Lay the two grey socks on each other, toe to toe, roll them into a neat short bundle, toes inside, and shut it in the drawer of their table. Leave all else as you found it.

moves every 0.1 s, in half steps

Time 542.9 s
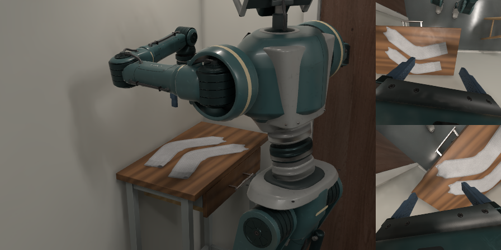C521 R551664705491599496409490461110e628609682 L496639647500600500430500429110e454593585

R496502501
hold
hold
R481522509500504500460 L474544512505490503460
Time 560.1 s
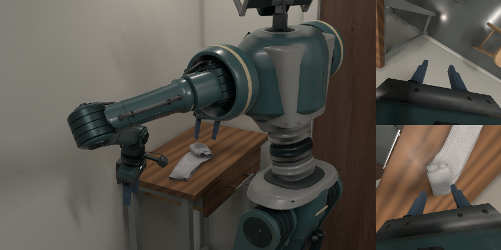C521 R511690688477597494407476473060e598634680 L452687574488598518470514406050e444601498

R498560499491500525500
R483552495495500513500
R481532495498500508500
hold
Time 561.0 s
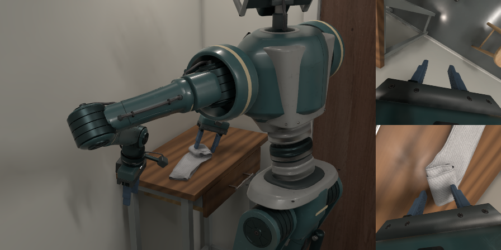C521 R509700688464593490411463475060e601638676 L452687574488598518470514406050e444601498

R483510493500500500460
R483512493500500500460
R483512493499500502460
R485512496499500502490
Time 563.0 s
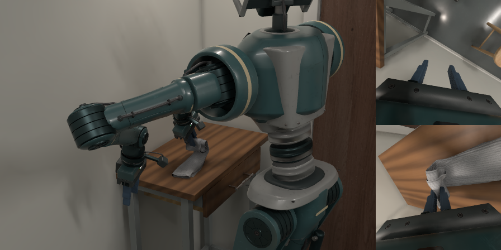C521 R500690678526586544454551427009e557630673 L452687574487598518470514406050e444601498

R486506476532470481500
R482512473527474482500
R481518468522482487500
R480520466516488494500
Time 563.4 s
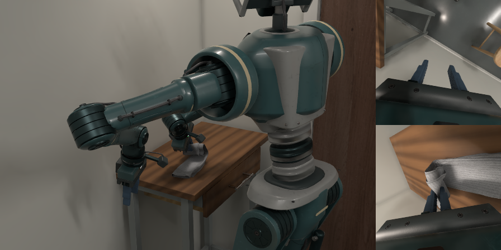C521 R497692673525574563473568432009e549631666 L452687574487598518470514406050e444601498

R482522466512490495500
R484522467509490496500
R489514479507494498500
hold
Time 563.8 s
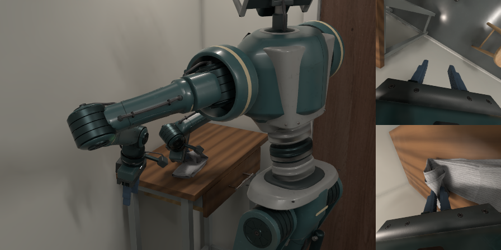C521 R493696666523567570479574436009e544634659 L452687574488598518470514406050e444601498

hold
R500500500
hold
R499498498500500500540
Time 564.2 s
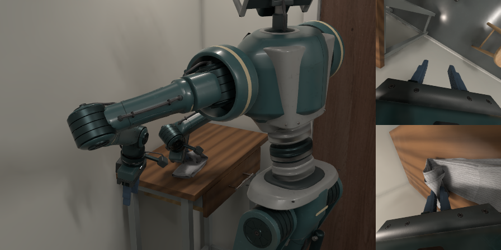C521 R493696666523567571479574437009e544634659 L452687574488598518470514406050e444601498

R498492491500500500540e492492500
R494482482500500500540
R491468473500500500540
R491462471491500502540
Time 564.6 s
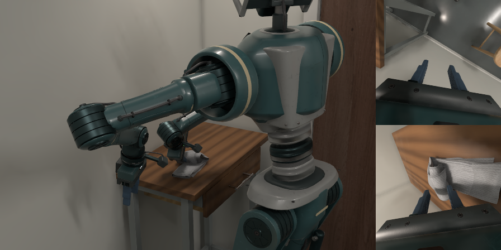C521 R492692662523567570479574436047e542632658 L452687574488598518470514406050e444601498

R493464480473500507534
R498470493455500513500
R503480505448502517500
R508490517445504519500
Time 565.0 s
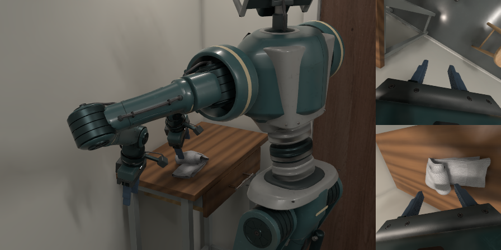C521 R491686661515588545472548417076e548630667 L452687574488598518470514406050e444601498

R515500529447508521500
R520506541447510521500
R523508545447512521500
R523508547447512521500e586500535
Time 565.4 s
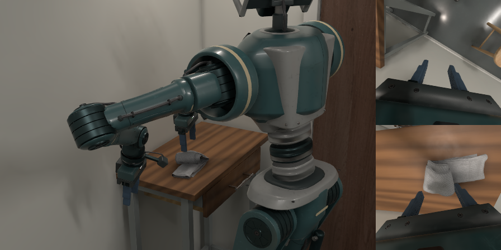C521 R495686669502600508461508408076e566631677 L452687574488598518470514406050e444601498

R523508545447512521500
R521518539451510520500
R514542526461508517500
R504562507472504513500
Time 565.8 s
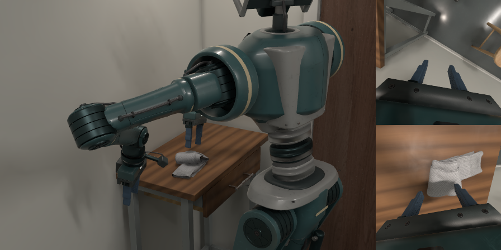C521 R499692676488596476456473414076e579633680 L452687574488598518470514406050e444601498

R495560488483500508500
R491544481490500506500
R493522488
R497506495500500500500
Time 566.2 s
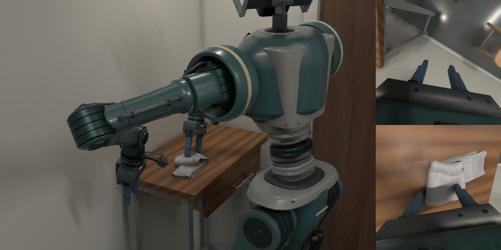C521 R497700674484594470457466416076e579637677 L452687574488598518470514406050e444601498

hold
hold
hold
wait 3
R499504498500500500460
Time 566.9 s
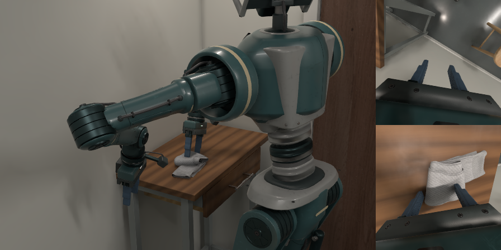C521 R497700673484594470457466416076e579637677 L452687574488598518470514406050e444601498

R496506493500500500460
R494508490500500500490
R494508490500500500490
R496508491500500500490
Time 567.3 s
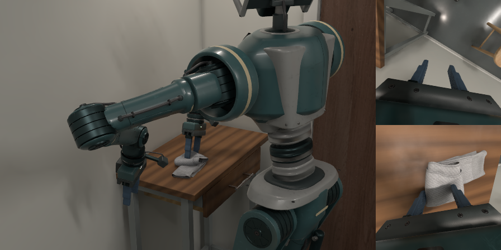C521 R497701672485594470457467416061e578638676 L452687574487598518470514406050e444601498

R493512486500500500490
R493510486500500500490
R492512483498500501490
R494512490498500501490
